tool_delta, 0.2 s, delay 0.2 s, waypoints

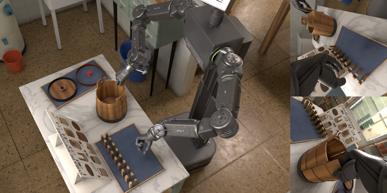R -60 1439 1104, -21 97 14, -68 -4 -73, 2, tips 12 31 104, 20 45 106, 5 45 105, -9 36 47, -18 36 43. L 69 1413 670, -20 78 -60, 57 -40 -72, 21, tips 13 -22 104, 20 -56 106, 5 -56 105, -9 -34 55, -18 -33 50. Base. Camera 1637, 5 82 58, 100 -6 0

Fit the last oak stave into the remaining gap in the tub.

R504500514500499500498t506535479i495479489m499483489r500499501l501499501 L500500500501499500501t500501501i500500500r500500500l501499499 B500500500
